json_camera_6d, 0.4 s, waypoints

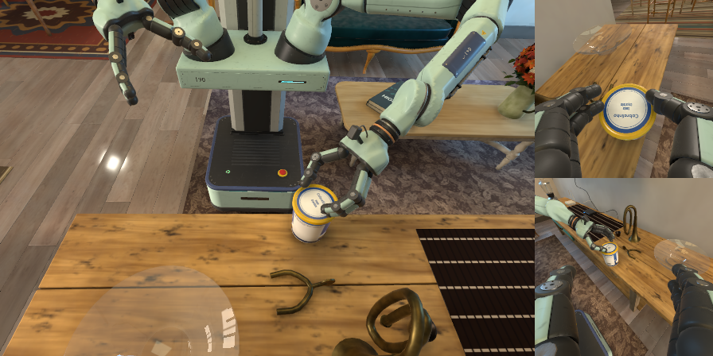R -207 -221 544, 62 78 7, -71 60 -37, 152, tips 0 -92 177, 15 90 178, -15 90 178. L 116 37 599, -70 69 17, -46 -62 64, 71, tips 0 47 175, 15 -46 177, -15 -45 177. Camera 653, 2 -62 -79
{"right": {"position": [-0.207, -0.221, 0.544], "rotation": [0.327, -0.182, -0.927, -0.710, 0.600, -0.368], "gripper": 0.152, "thumb": [0.000, -0.092, 0.177], "index": [0.015, 0.090, 0.178], "middle": [-0.015, 0.090, 0.178]}, "left": {"position": [0.116, 0.037, 0.599], "rotation": [-0.545, -0.369, -0.752, -0.460, -0.619, 0.637], "gripper": 0.071, "thumb": [0.000, 0.047, 0.175], "index": [0.015, -0.046, 0.177], "middle": [-0.015, -0.045, 0.177]}}

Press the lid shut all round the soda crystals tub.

{"right": {"position": [-0.207, -0.221, 0.545], "rotation": [0.327, -0.182, -0.927, -0.710, 0.600, -0.368], "gripper": 0.152, "thumb": [0.000, -0.092, 0.177], "index": [0.015, 0.090, 0.178], "middle": [-0.015, 0.090, 0.178]}, "left": {"position": [0.116, 0.046, 0.611], "rotation": [-0.518, -0.313, -0.796, -0.568, -0.571, 0.593], "gripper": 0.071, "thumb": [0.000, 0.047, 0.175], "index": [0.015, -0.046, 0.176], "middle": [-0.015, -0.046, 0.177]}}
